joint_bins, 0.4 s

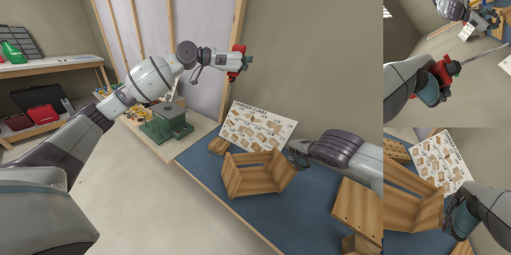R joints 105 48 -90 114 41 -72 49, 749 -146 985, 15 -26 -95, 93 36 5, 0, tips 24 46 133, 28 68 136, 9 56 79. L joints 88 56 -43 105 -68 33 72, 817 175 1348, 93 -35 -10, 34 94 -11, 0, tips 13 -56 140, 27 -38 131, 8 -44 97. Torso joints 473. Base. Head 33 36. Camera 194 47 1450, 68 44 -59, 54 -84 0

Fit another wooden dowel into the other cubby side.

127 128 128 127 128 129 127 0 128 128 128 128 128 128 128 128 128 128 128 128 128 128 128 128 0 128 128 128 128 128 128 128 128 128 128 128 128 128 128 128
